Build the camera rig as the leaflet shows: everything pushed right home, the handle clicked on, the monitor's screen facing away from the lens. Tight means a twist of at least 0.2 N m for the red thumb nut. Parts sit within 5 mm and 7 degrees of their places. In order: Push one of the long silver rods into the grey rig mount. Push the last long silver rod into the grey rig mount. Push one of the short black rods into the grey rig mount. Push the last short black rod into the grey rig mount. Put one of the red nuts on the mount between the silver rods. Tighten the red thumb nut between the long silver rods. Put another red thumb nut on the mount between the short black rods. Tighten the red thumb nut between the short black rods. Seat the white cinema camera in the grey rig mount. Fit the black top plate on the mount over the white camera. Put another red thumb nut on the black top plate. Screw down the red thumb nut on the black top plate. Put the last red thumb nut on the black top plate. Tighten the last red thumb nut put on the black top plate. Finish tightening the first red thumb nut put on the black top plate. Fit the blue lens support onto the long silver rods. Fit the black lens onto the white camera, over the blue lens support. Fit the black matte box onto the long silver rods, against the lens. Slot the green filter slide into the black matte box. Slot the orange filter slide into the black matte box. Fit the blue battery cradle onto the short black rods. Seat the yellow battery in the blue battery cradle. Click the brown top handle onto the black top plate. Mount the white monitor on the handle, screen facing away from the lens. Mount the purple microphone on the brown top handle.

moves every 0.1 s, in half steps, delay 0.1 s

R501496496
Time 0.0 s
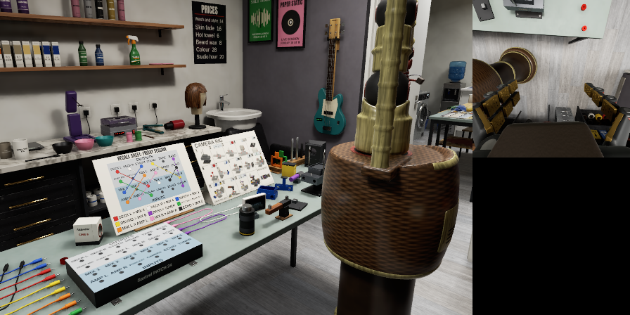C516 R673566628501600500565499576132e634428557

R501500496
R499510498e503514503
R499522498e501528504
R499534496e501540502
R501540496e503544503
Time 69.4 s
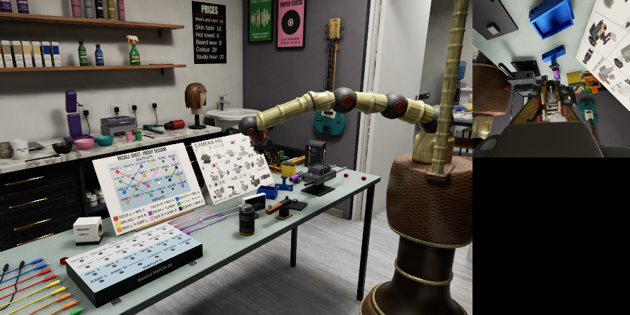C516 R545620641551569552431497572014e613543618

R532568437502498491500
R531564441501500496500
R533554455499500498500
R533544470
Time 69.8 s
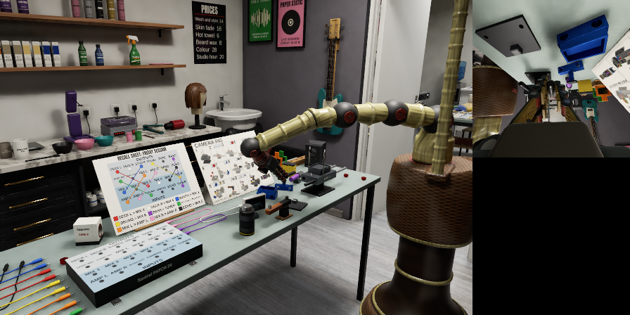C516 R551635627555564554431499572014e612557610

R530526487
R527514499
R523502506
R517498510
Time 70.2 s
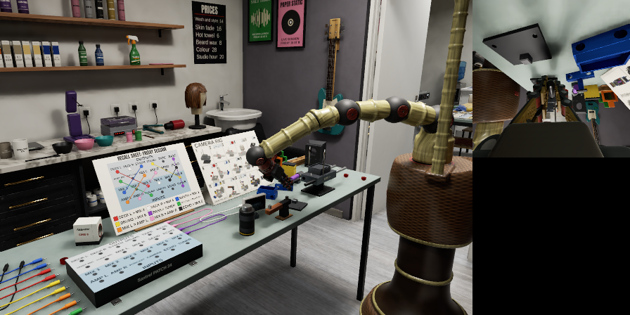C516 R556641625555564554430500572014e613554607

hold
hold
hold
hold
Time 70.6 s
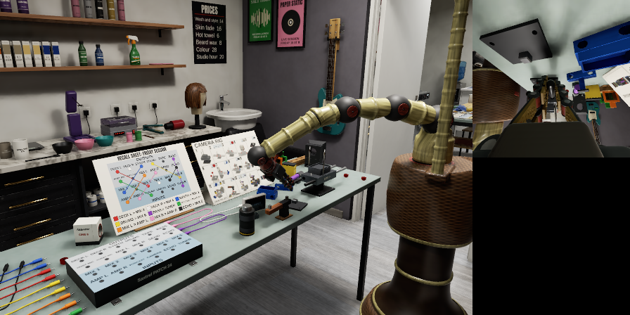C516 R557641625555564553430500572014e614551608

R506494500
R507494504
R507494504
hold
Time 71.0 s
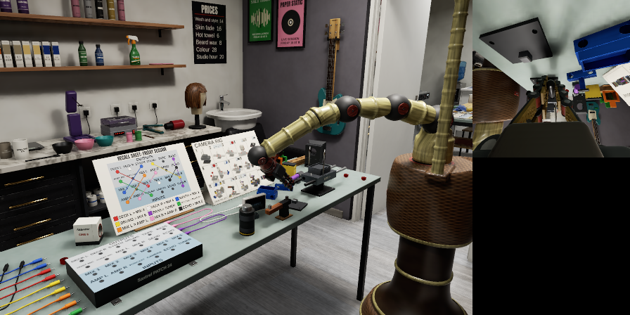C516 R558641626555564553430500572014e614550608

hold
hold
R507496504
R510496507501502502500
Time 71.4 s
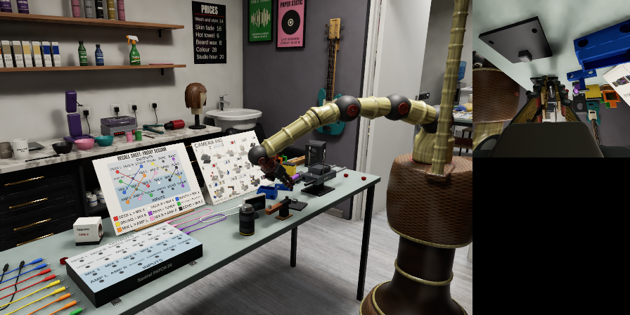C516 R558641626555564553430500572014e614550608

R511498509
R511496509
R510496507
R512496507
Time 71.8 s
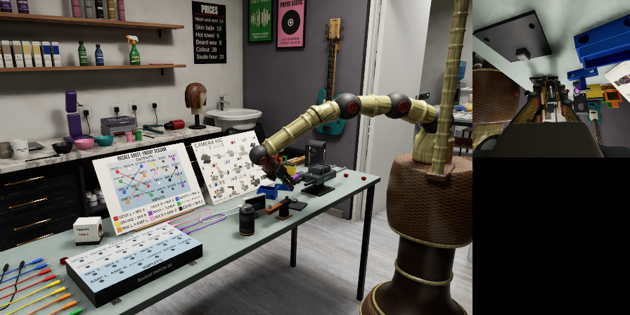C516 R559641628555565553431499572014e614548609

R513496509
R511494509
R513496509
R513496509
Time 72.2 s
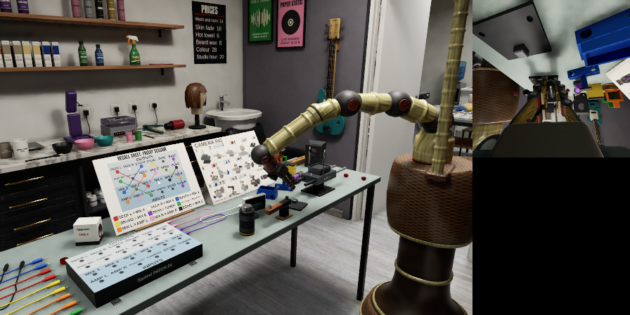C516 R561641629555565553431499572014e615545610

R510496507
R513496509
R515498510
R516498512
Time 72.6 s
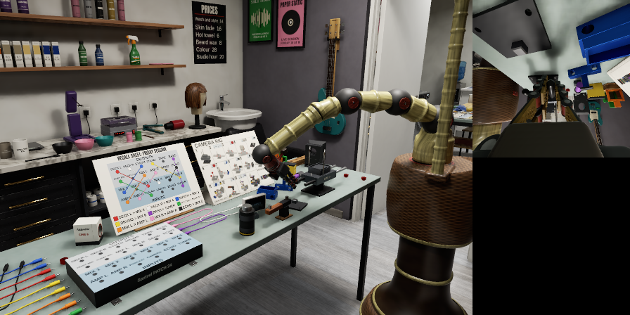C516 R562641631555565553431499572014e615543611

R518498513
R518498513
R518498512
R518498512
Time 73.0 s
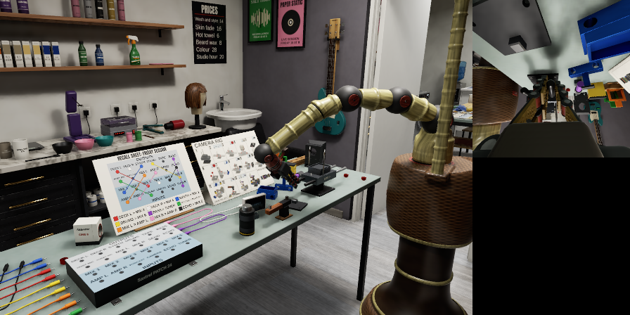C516 R564641632555565553431499572014e616540612

R518498513
R516498514
R516500514
R518500513
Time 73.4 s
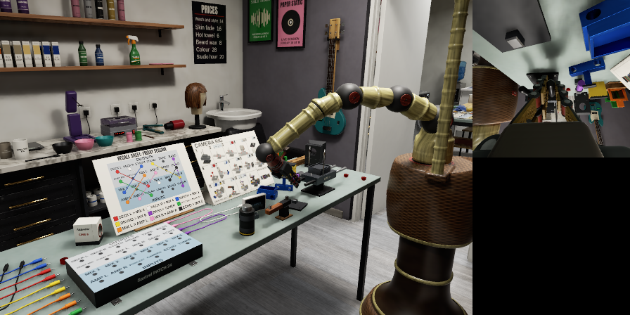C516 R566641634555565553431499573014e617538613

R518500513
R516498514
R516498514
R518500513
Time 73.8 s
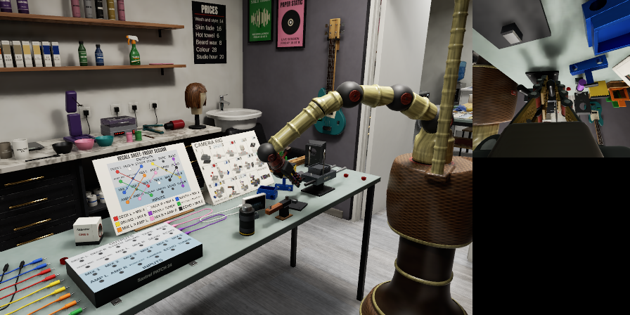C516 R568641636555565553431499572014e617536613

R518500513
R516500514
R516500514
R518500513
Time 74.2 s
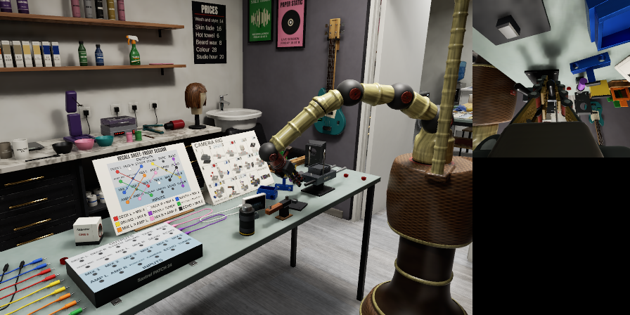C516 R570641637555565553431499573014e618535614

R518500513502500499500
R515500510
hold
hold
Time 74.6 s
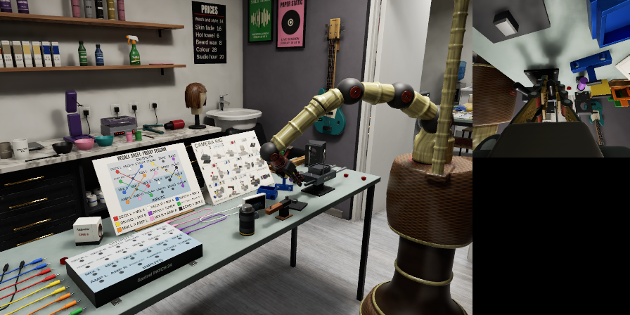C516 R570641638555565553431499572014e618533615

R510498505499500498518
R507498502
R504498501
hold
R505498503502500499500
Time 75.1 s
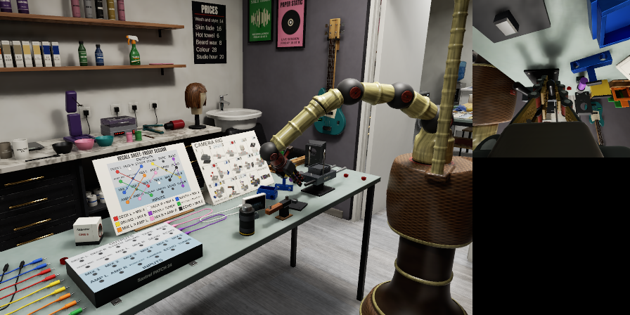C516 R570641638555565553431500572014e618534615

hold
hold
hold
R504496499
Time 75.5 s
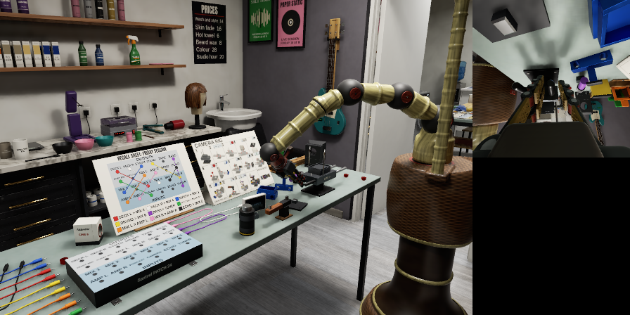C516 R571641638555564553431499573032e618534615

hold
Re487512498
hold
R502494499
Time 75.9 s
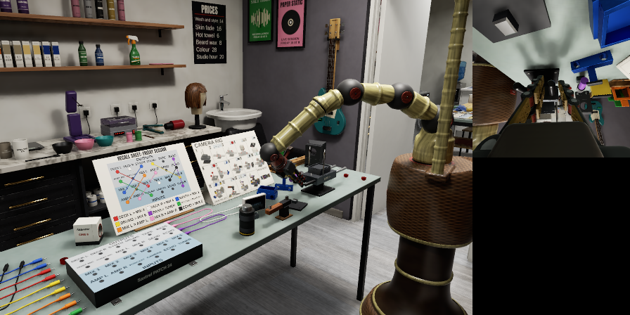C516 R571641638555564553431499572032e618534614

R499490496
R493482490
R487476485
R482470480
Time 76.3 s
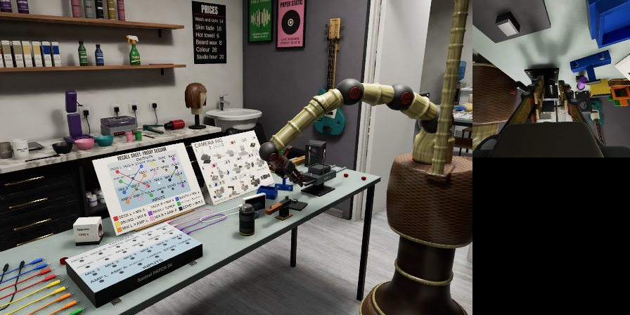C516 R569640637555564553431499572032e618534614

R476466476
R475462478499500502500
R476460488497500503500
R477458509493498504515
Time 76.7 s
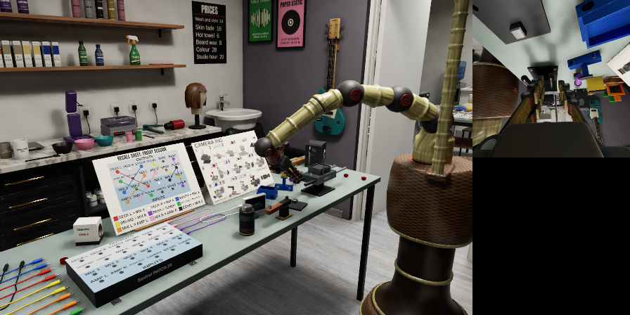C516 R563632632554565553431499572032e617535612

R482458532489496505500
R482454555485494506500
R485452577482492509500
R490454590480492510500
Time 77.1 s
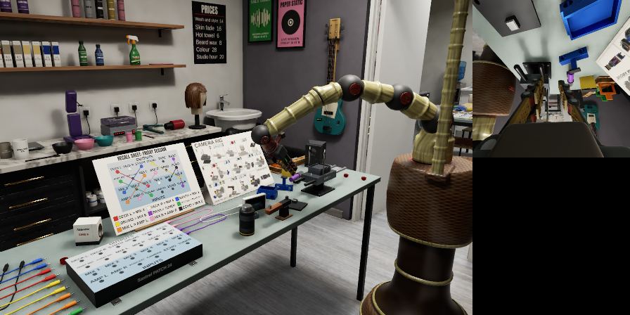C516 R559625638551571549429502570032e618529617

R502458593478490510500
R514468592479490512500
R528476590480490512500
R542486588480488512500
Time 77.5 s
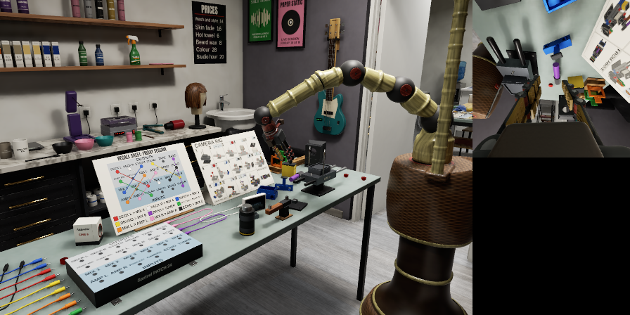C516 R558617661541583539423508564047e627510634

R552494589480488512500
R558498587481490514500
R562508580481490514500
R565518569481488514500
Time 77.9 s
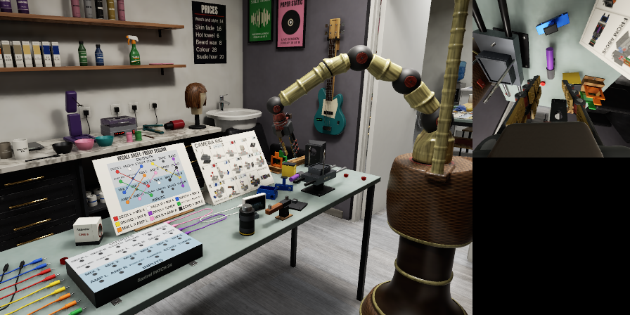C516 R568616678531590530418509557047e637499643

R571530559483488513500
R575540551483488513500
R579550544481488514500
R578554540483488513500
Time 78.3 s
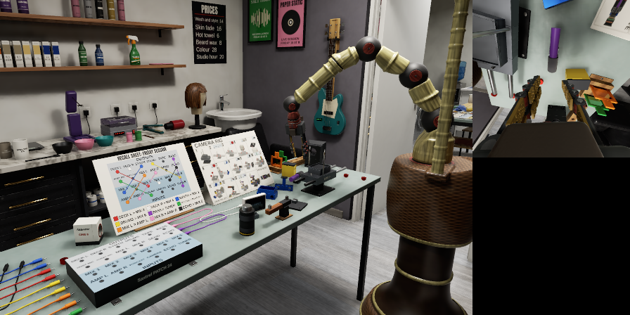C516 R583623692519596519412508548047e649490653

R577554538483488513500
R570552534485488515500
R560550529487490514500
R545546520489492512500
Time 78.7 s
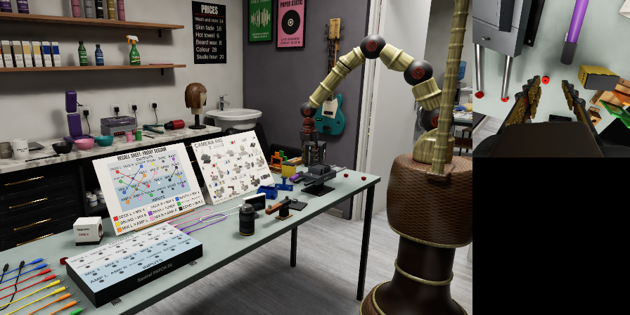C516 R599636700507599508408504539047e657488663

R529540515490492509500
R517530508493494506500
R509520502497496503500
R504508499
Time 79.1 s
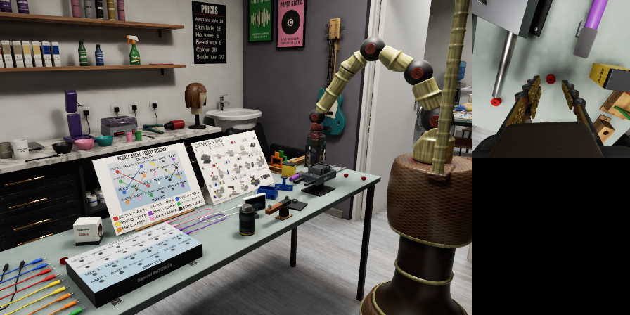C516 R605645704500600501406500533047e659491670

Re485504513
hold
hold
hold
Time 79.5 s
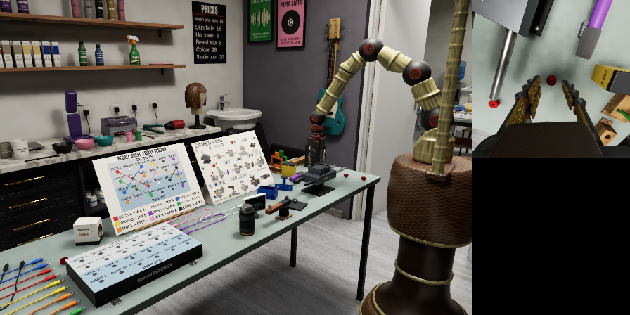C516 R606646704500600501405500532047e658491671

hold
R502498499
R502500499
hold
hold
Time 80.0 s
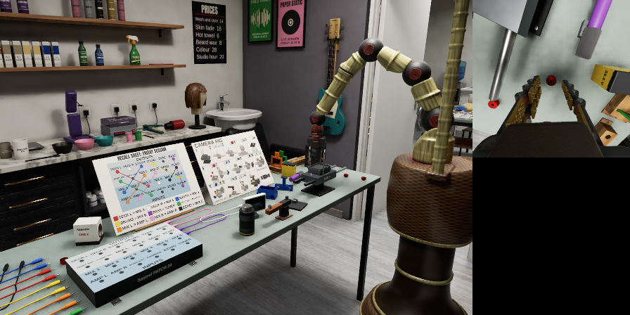C516 R606647704500600501405500532047e658491671

R502496499
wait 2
R502502499498498501500
R502506499499496502500
R502512499499494502500
R502516499498494501500
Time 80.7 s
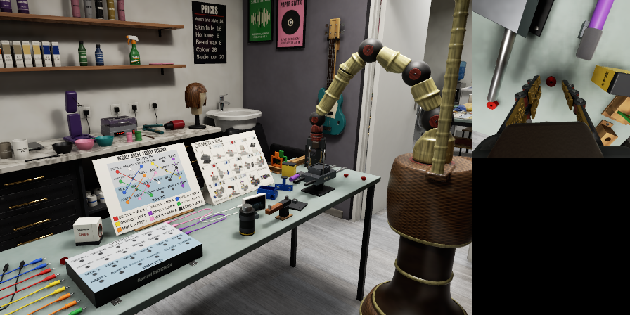C516 R605648703499600500405500531047e657492671

R504518499
R502514501500498500500
R504510501
R504504499
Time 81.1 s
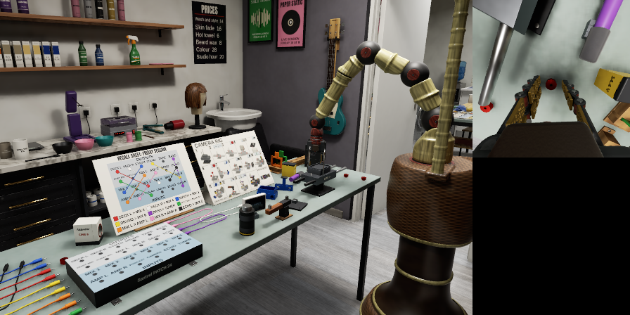C516 R605652703500600499404500528047e656495673

R502500499501500502500
hold
hold
R502496499500500500466
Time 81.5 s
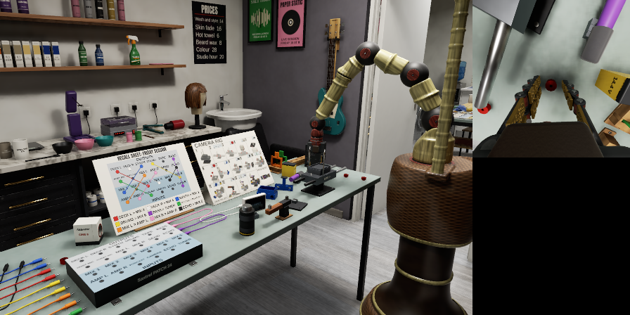C516 R605653703499600499404499528047e655495673

hold
hold
hold
hold
hold
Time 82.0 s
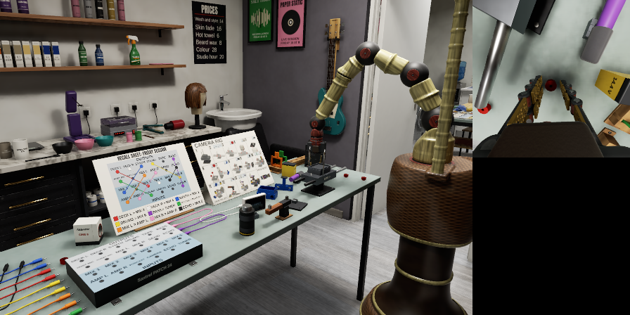C516 R605653703499600499404499528035e655495673

hold
hold
hold
hold
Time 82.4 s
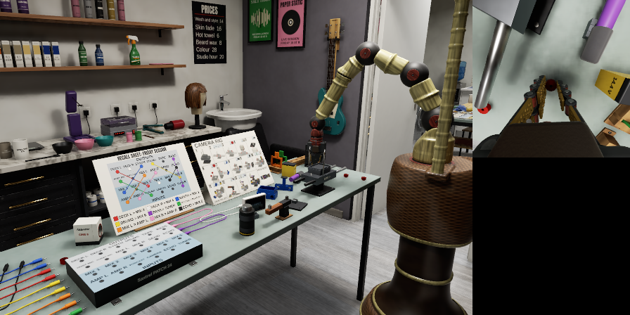C516 R605653703499600499404499528023e655495673

hold
hold
R504490501
R504482501
R503466497500502500500
